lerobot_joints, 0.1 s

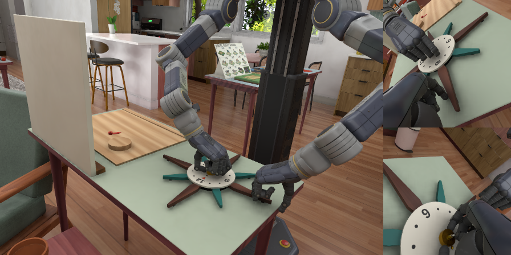R joints 2 52 -76 48 90 -65 -82, 441 84 796, -1 0 -100, -42 91 0, 15, tips 17 25 107, 18 66 108, 6 44 74, -10 40 66, -21 39 60. L joints 66 63 -111 71 112 -55 -90, 432 267 798, 0 0 -100, -13 99 0, 35, tips 15 -12 124, 15 -81 125, 7 -44 75, -10 -40 66, -22 -39 60. Torso joints 644. Base. Camera 1006 496 1217, -70 -62 -37, -68 73 6
{"right_j1.pos": 1.6, "right_j2.pos": 51.7, "right_j3.pos": -75.6, "right_j4.pos": 47.8, "right_j5.pos": 90.5, "right_j6.pos": -64.7, "right_j7.pos": -82.3, "right_grip.pos": 15, "right_thumb_x.pos": 17.0, "right_thumb_y.pos": 25.2, "right_thumb_z.pos": 106.5, "right_index_x.pos": 17.9, "right_index_y.pos": 65.8, "right_index_z.pos": 107.8, "right_middle_x.pos": 6.4, "right_middle_y.pos": 43.9, "right_middle_z.pos": 74.0, "right_ring_x.pos": -9.7, "right_ring_y.pos": 40.2, "right_ring_z.pos": 66.1, "right_little_x.pos": -21.2, "right_little_y.pos": 38.9, "right_little_z.pos": 60.0, "left_j1.pos": 66.4, "left_j2.pos": 63.3, "left_j3.pos": -111.3, "left_j4.pos": 70.8, "left_j5.pos": 111.8, "left_j6.pos": -55.5, "left_j7.pos": -90.4, "left_grip.pos": 37, "left_thumb_x.pos": 15.2, "left_thumb_y.pos": -12.2, "left_thumb_z.pos": 124.3, "left_index_x.pos": 14.9, "left_index_y.pos": -81.3, "left_index_z.pos": 125.0, "left_middle_x.pos": 6.5, "left_middle_y.pos": -43.8, "left_middle_z.pos": 74.6, "left_ring_x.pos": -9.9, "left_ring_y.pos": -40.3, "left_ring_z.pos": 66.4, "left_little_x.pos": -21.5, "left_little_y.pos": -39.1, "left_little_z.pos": 60.0, "t1.pos": 643.7, "forward.pos": 0.0, "left.pos": 0.0, "turn_left.pos": 0.0}

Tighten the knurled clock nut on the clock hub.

{"right_j1.pos": 8.2, "right_j2.pos": 49.0, "right_j3.pos": -79.4, "right_j4.pos": 57.2, "right_j5.pos": 83.9, "right_j6.pos": -56.1, "right_j7.pos": -65.2, "right_grip.pos": 8, "right_thumb_x.pos": 17.6, "right_thumb_y.pos": 32.5, "right_thumb_z.pos": 104.0, "right_index_x.pos": 18.4, "right_index_y.pos": 60.5, "right_index_z.pos": 104.7, "right_middle_x.pos": 6.3, "right_middle_y.pos": 43.8, "right_middle_z.pos": 71.4, "right_ring_x.pos": -9.8, "right_ring_y.pos": 40.3, "right_ring_z.pos": 64.0, "right_little_x.pos": -21.2, "right_little_y.pos": 38.9, "right_little_z.pos": 57.9, "left_j1.pos": 66.4, "left_j2.pos": 63.5, "left_j3.pos": -111.3, "left_j4.pos": 71.0, "left_j5.pos": 111.7, "left_j6.pos": -55.4, "left_j7.pos": -90.2, "left_grip.pos": 37, "left_thumb_x.pos": 15.1, "left_thumb_y.pos": -12.4, "left_thumb_z.pos": 124.3, "left_index_x.pos": 14.9, "left_index_y.pos": -81.3, "left_index_z.pos": 125.0, "left_middle_x.pos": 6.5, "left_middle_y.pos": -43.8, "left_middle_z.pos": 74.7, "left_ring_x.pos": -10.2, "left_ring_y.pos": -40.7, "left_ring_z.pos": 65.8, "left_little_x.pos": -21.3, "left_little_y.pos": -39.1, "left_little_z.pos": 60.0, "t1.pos": 642.8, "forward.pos": 0.0, "left.pos": 0.0, "turn_left.pos": 0.0}
